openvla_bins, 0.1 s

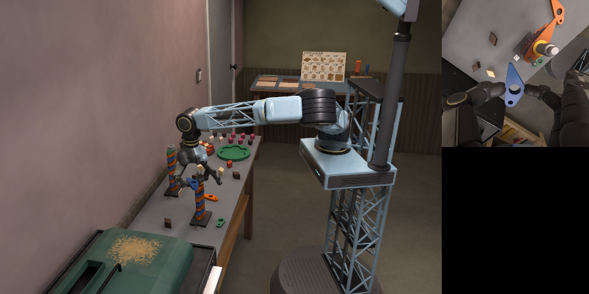R -109 149 1506, 2 89 45, 90 -22 39, 32, tips 0 -30 158, 30 106 172, 0 25 160, -30 100 175. Base. Camera 1017, -2 -90 -43

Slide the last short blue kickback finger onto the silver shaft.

128 114 136 130 142 136 28 128 128 128 128 128 128 128 128 128 128 128 128 128 128 128
